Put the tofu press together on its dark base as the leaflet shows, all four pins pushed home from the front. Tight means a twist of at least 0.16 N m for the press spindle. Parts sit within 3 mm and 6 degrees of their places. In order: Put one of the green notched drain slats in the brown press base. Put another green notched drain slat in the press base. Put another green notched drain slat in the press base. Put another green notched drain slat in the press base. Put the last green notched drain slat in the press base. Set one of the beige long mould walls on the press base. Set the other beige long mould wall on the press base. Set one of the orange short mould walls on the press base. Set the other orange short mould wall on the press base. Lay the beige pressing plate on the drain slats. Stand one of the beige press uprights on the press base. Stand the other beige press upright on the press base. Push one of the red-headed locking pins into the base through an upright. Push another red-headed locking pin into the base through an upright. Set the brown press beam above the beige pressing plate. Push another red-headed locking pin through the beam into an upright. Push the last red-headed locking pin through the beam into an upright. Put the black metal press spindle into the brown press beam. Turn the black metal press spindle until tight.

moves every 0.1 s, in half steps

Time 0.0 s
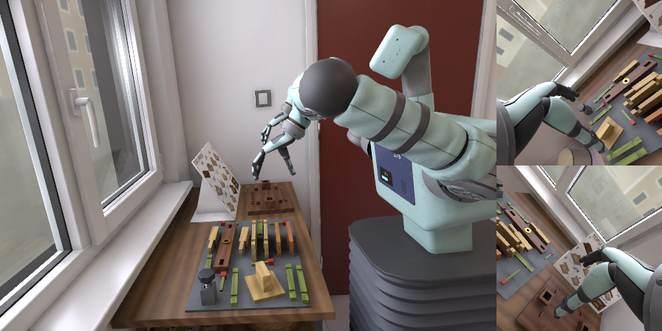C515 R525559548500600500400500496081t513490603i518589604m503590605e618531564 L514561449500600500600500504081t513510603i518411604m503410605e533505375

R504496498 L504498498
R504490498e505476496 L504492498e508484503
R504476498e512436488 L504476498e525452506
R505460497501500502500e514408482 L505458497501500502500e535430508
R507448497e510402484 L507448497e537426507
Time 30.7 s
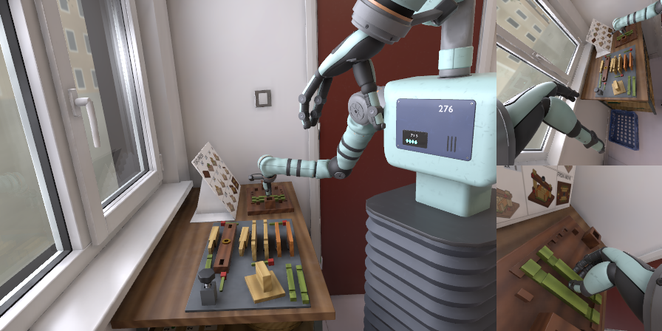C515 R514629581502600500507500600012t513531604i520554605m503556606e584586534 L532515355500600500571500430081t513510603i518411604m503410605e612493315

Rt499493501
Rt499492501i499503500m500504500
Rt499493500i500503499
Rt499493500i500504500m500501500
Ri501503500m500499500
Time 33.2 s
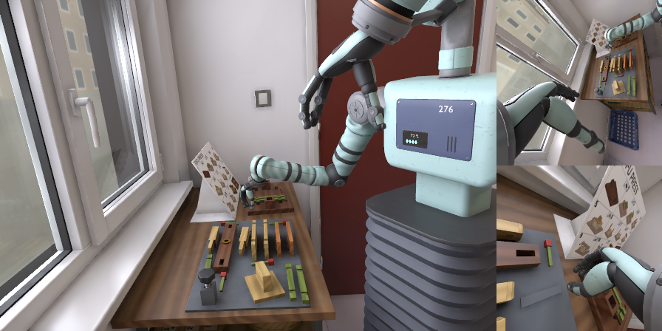C515 R491618525502600501439501579020t512528604i518559605m504561605e577591524 L532515355500600500571500430081t513510603i518411604m503410605e612494315

R456502390497460500500e459498481
R457502388497460500500e455496479
R457502388496458501500
R456504390497458500500
R456504390497460500500
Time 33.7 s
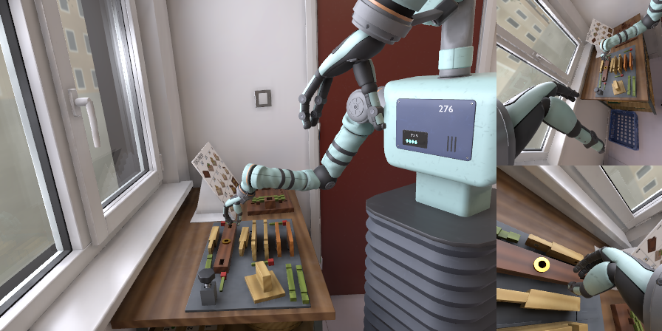C515 R479619494503600500414502550020t512528604i518559605m504561605e565590517 L532515355500600500571500430081t513510603i518411604m503410605e612493315

R456502390497460500500
R456502390497458500500
R457502388497458500500e440478463
R457502391497460500500e439474459
R457504394497462500500
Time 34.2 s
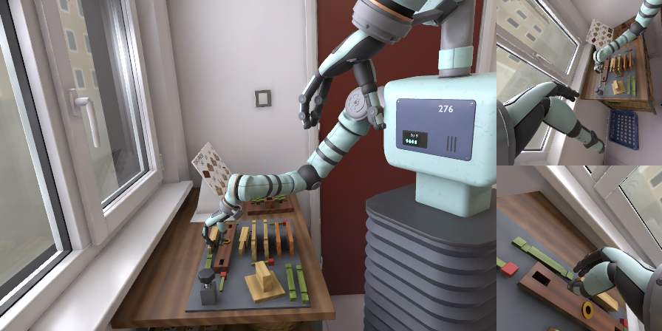C515 R466620464504600500401504514020t512528604i518559605m504561605e549585507 L532515355500600500571500430081t513510603i518411604m503410605e612493315

R460508401497464500500
R469514422497470500500
R480520447498478501500
R489524470498488501500
R497522490
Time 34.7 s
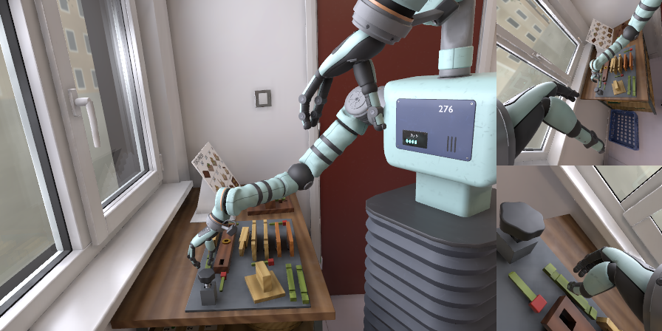C515 R459626447504600501400504493020t512528604i518559605m504561605e539580496 L532515355500600500571500430081t513510603i518411604m503410605e612493315

R500510500498498501500
R501502502
R501498502500500500500
hold
Rt501492500m500499500
hold
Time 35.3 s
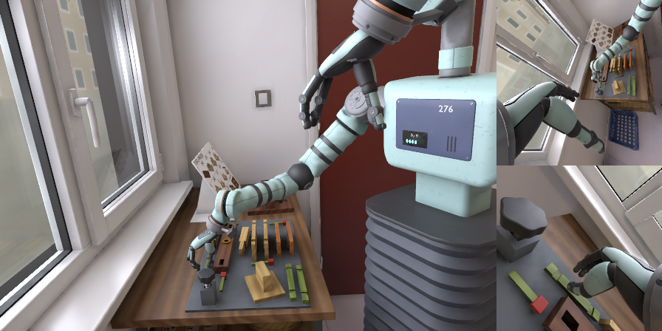C515 R459627447504600500400504493022t512526604i518559605m504561605e539580495 L532515355500600500571500430081t513510603i518411604m503410605e612493315

Rt500493500
hold
hold
hold
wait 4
R503512500
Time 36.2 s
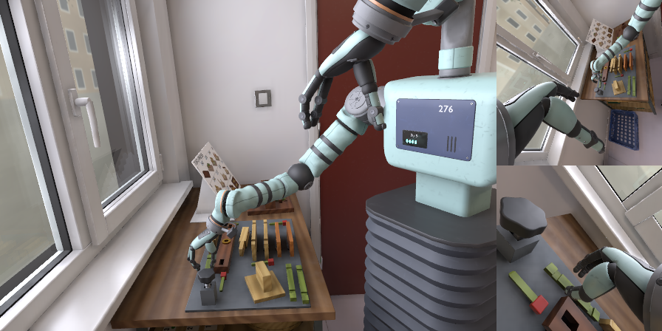C515 R459628447504600500400504493028t513519604i518559605m504560605e539580495 L532515355500600500571500430081t513510603i518411604m503410605e612493315

R504526502
R504526502
R503520500
R503508500
hold
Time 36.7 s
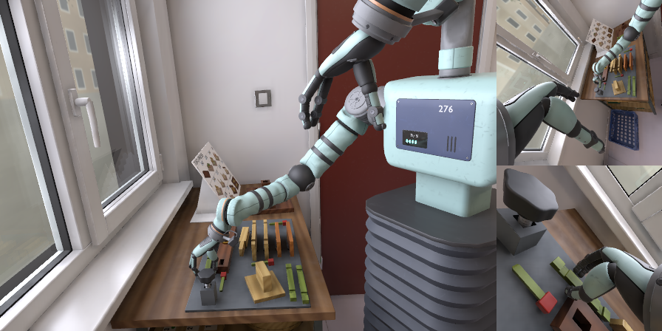C515 R459634448504600500400504493028t513519604i518559605m504560605e540581494 L532515355500600500571500430081t513510603i518411604m503410605e612493315

hold
Rt500506500i500496500m500496500
Rt499507500i500493498m499493498
Rt500509499i500493498m500493497
Rt501510498i500493498m500493497
Rt501510498i500493498m500493497
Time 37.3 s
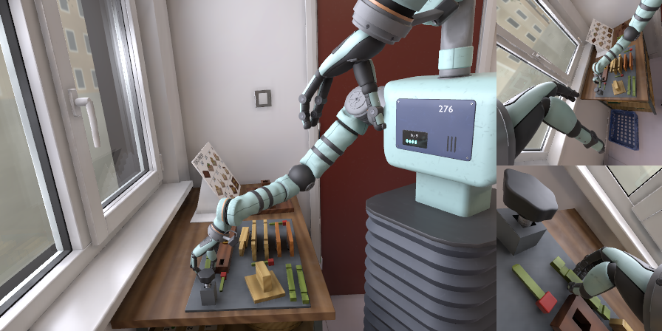C515 R459634448504600500400504493013t512527604i518552604m503552603e540581494 L532515355500600500571500430081t513510603i518411604m503410605e612493315

Rt501511498i500493498m500493497
Rt500511497i500493498
Rt500512497m501494497
Ri500493498
hold
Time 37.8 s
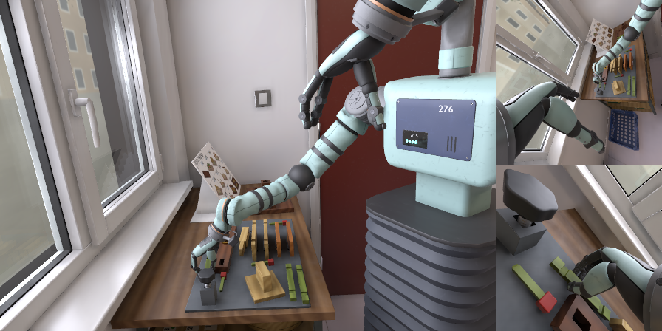C515 R459634448504600500400504493012t512527605i519551604m504550602e540581494 L532515355500600500571500430081t513510603i518411604m503410605e612493315

hold
R503480500
R502458503
R504434512499508498500
R510418523500516497500
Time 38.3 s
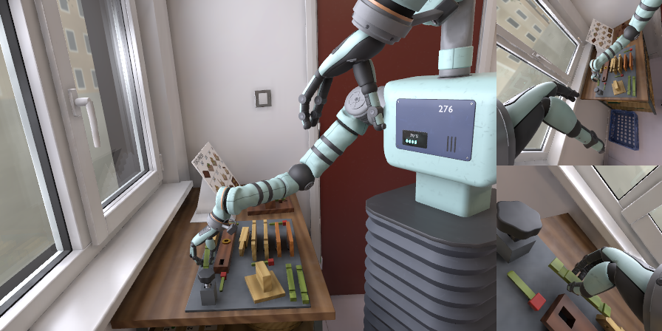C515 R460623449505600500400505497012t512526605i520550604m504550602e540581496 L532515355500600500571500430081t513510603i518411604m503410605e612493315

R519418549500524497500e504500525
R527426578501530494500
R534446598501534494500
R537466611501536494500
R538476615501536494500
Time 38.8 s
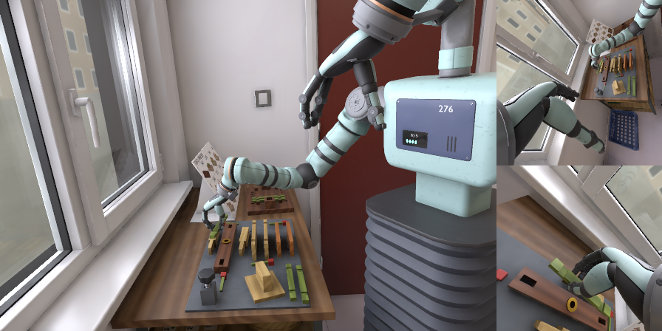C515 R468608473508600497404509526012t512526605i520550604m504550602e546583506 L532515355500600500571500430081t513510603i518411604m503410605e612493315

R540482614499534493500
R540484614499534493500
R540486614499536496500e537508540
R541490616499536496500
R541494619501536494500
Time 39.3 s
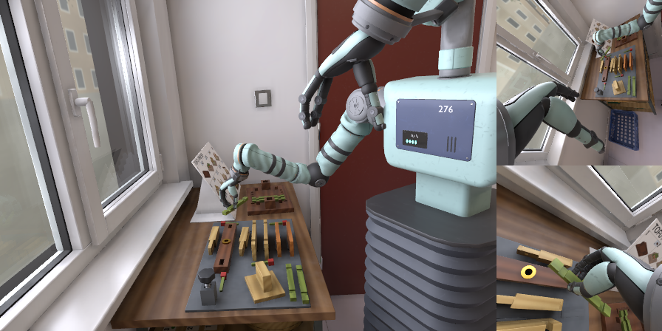C515 R479605505511599492418514556012t512526605i520550604m504550602e558586517 L532515355500600500571500430081t513510603i518411604m503410605e612494315

R539498617498536494500
R541504616498534494500
R541508616499534496500
R541510616498536497500e533492538
R541514616498536497500e533490538
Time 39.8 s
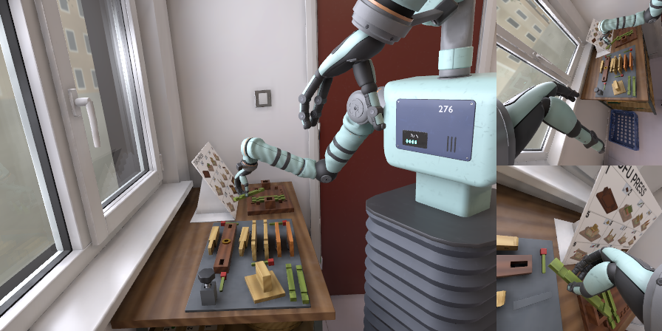C515 R490607537511598484442519579012t512526605i520550604m504550602e568586527 L532515355500600500571500430081t513510603i518411604m503410605e612494315

R541518613498536497500e529488533
R540522611498534497500
R541526613498534497500
R540526611498534497500
R540526609498534497500
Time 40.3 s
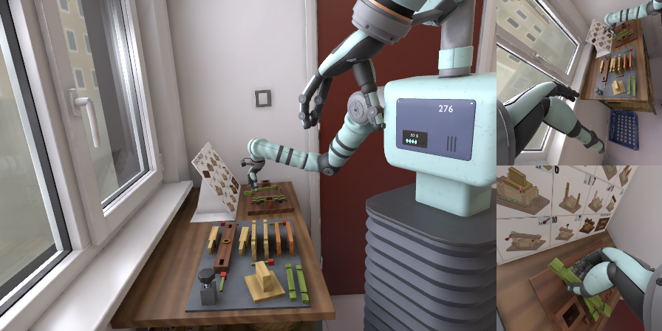C515 R501614568508597477471524593012t512526605i520550604m504550602e575582535 L532515355500600500571500430081t513510603i518411604m503410605e612493315

R538530605497534500500
R537532598497532500500
R530532576500526500500
R520532551500520500500
R511528527
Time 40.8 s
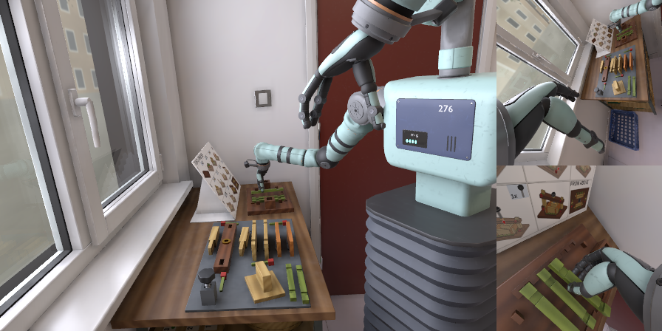C515 R508624589502596473495527596012t512526605i520550604m504550602e574577541 L532515355500600500571500430081t513510603i518411604m503410605e612493315

R507520512501504502500
R504510505
hold
hold
hold
R503498500499502498500
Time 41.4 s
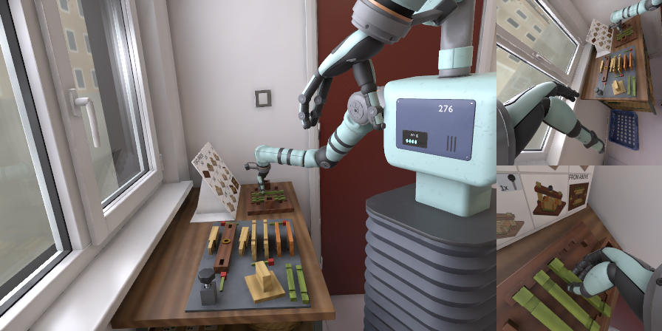C515 R508627590501596473496527596012t512526605i520550604m504550602e574577541 L532515355500600500571500430081t513510603i518411604m503410605e612493315

R503498500496504498500
R500498500496506498500
R500500500496508498500
R503502500496506498500
R503502500
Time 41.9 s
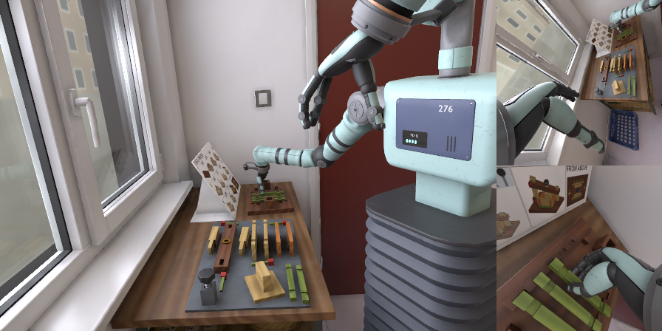C515 R508628590502595469502531595012t512526605i520550604m504550602e571576541 L531515355500600500571500430081t513510603i518411604m503410605e612493315

R500500500
R499498498
hold
R502498499500502503500
R503498500
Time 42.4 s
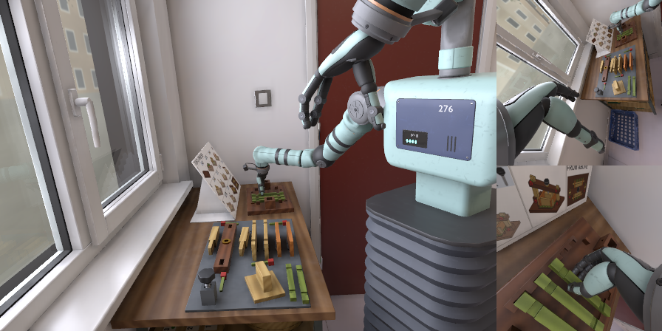C515 R508628590501595469502531595012t511526605i520550604m504550602e570576541 L532515355500600500571500430081t513510603i518411604m503410605e612493315

R502496503500500503500
R502496503501498502500
R503496500507500502500
R503498498511500501500
R502498496513500500500
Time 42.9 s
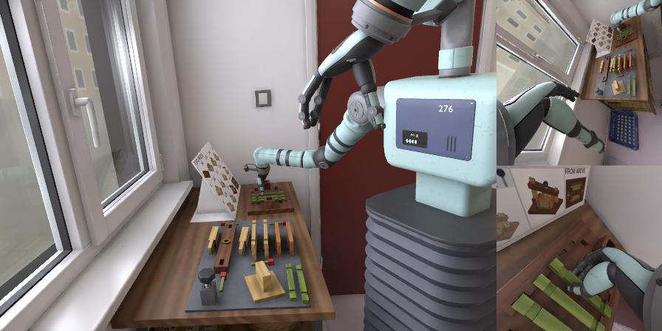C515 R508629590500597475501525597011t511526605i519550604m504550602e572577541 L532515355500600500571500430081t513510603i518411604m503410605e612493315

R502498496511500501500
R502498496510500500500
R503498495510500500500
R503498495511500501500
R503496498508500501500
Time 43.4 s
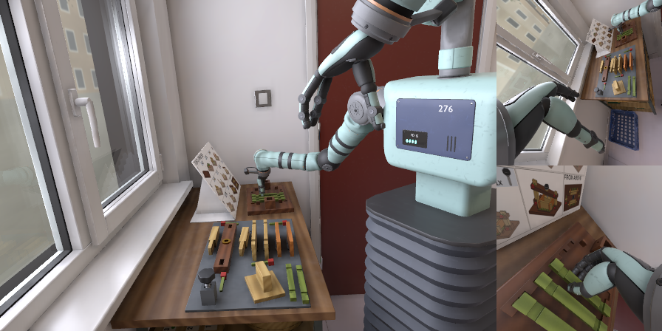C515 R508629590499599485502515599011t511526605i519550604m504550602e575579539 L531515355500600500571500430081t513510603i518411604m503410605e612493315

hold
R502496499
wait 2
Rt502494500i500503500m500503500
Rt504495500i499503500
Rt505495499i499503499m501503499
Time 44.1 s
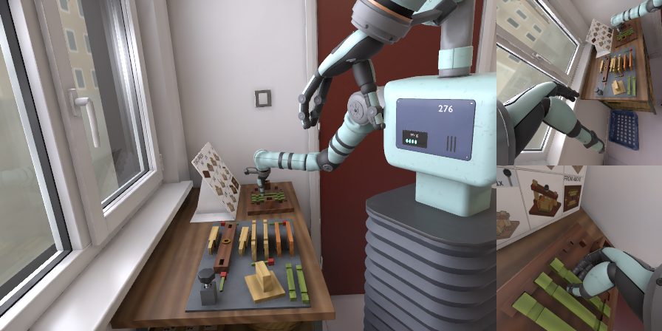C515 R508629590499599485502515599017t513523605i519552604m504552602e575579539 L532515355500600500571500430081t513510603i518411604m503410605e612493315

Rt502494499i499503499m501503499
Rt498493499i501503499m500504499
Rt494492500i501504500m500504500
Rt492495500m500504500
Rt492496500
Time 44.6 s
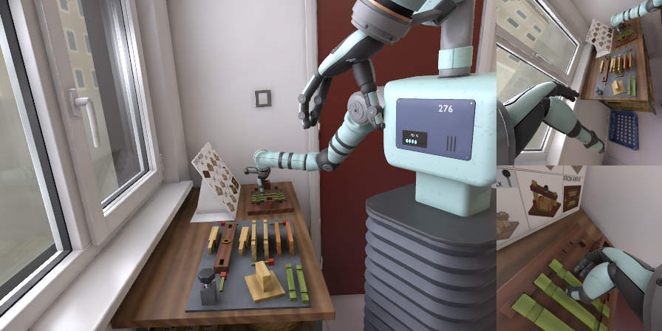C515 R508629590499599485502515599025t512520603i519556603m505557601e575579539 L532515355500600500571500430081t513510603i518411604m503410605e612493315

Rt493497500
Rt497496500
Rt501496501
Rt505495501
Rt506497502i498497500m499497501
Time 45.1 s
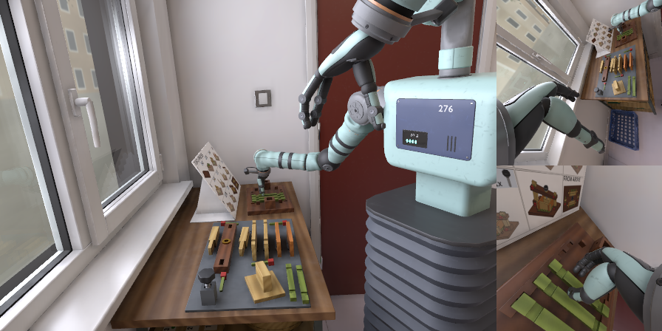C515 R508629590499599485502515599025t509520603i519557603m505559601e575579539 L532515355500600500571500430081t513510603i518411604m503410605e612493315

Rt507501502
Rt507501502i499497500m499497501
Ri500497501m499497501
Rm500497501
Rt500500501i500499501m500498501
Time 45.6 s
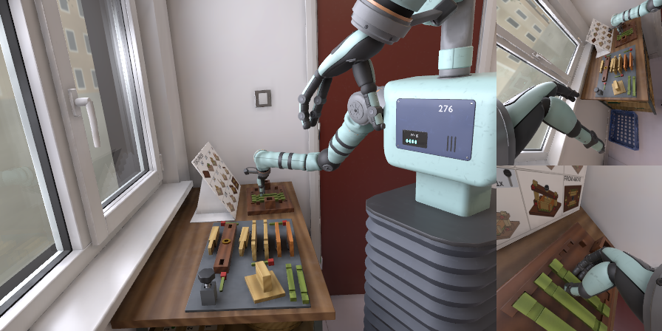C515 R508629590499599485501515599018t517522605i518552604m504554603e575579539 L531515355500600500571500430081t513510603i518411604m503410605e612493315

Rt496500500i500501501m500500501
Rt495500500i500502501m500501501
Rt495500500i500502501m500501502
Rt495500500i500502501m500501502
Rm500501501
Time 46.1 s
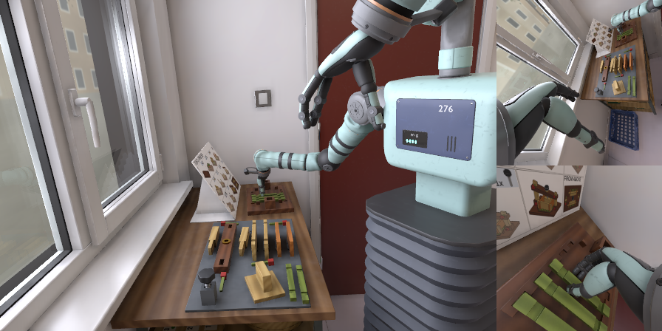C515 R508629590499599485502515599020t510523605i518555605m504555605e575579539 L532515355500600500571500430081t513510603i518411604m503410605e612493315

Rt498500500
Rt501500500
R503494500t503499500
R503478500502500499500t504499500
R502460496e503496508
R494444479501492502500
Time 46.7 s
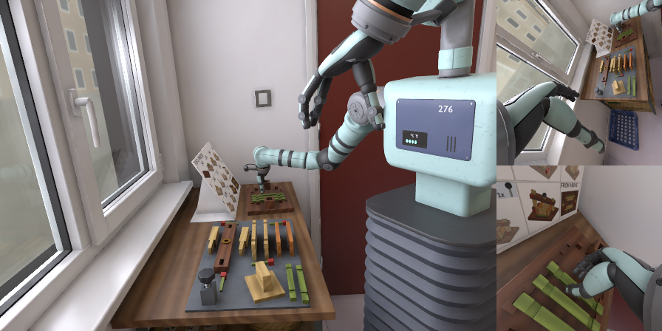C515 R507623589500599486501514599021t513522605i518555605m504556605e576579540 L531515355500600500571500430081t513510603i518411604m503410605e612494315

R484434461501484502500
R472440433500478500500
R462454407502472499500
R455468395502468499500
R454476391500468500500e479514471
